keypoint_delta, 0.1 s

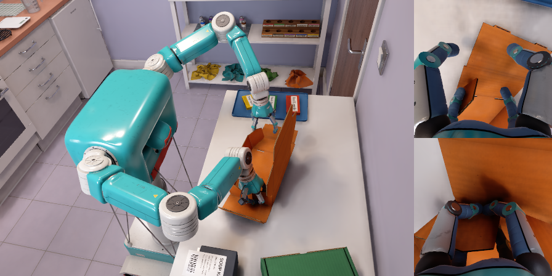R 78 962 634, 29 95 -11, -41 23 89, 3, tips 0 -10 120, 7 0 118, 0 7 118, -6 0 118. L 140 929 965, 13 99 -6, 74 -6 67, 88, tips 0 50 123, 50 0 123, 0 -51 123, -50 0 123. Base. Camera 973, -8 71 70, 99 11 0

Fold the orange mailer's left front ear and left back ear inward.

R500515500495502504498500496t500524481i469500472m500469471r529500473 L527504480491506515474500504t500504500i504500500m500494500r496500500 B500500500
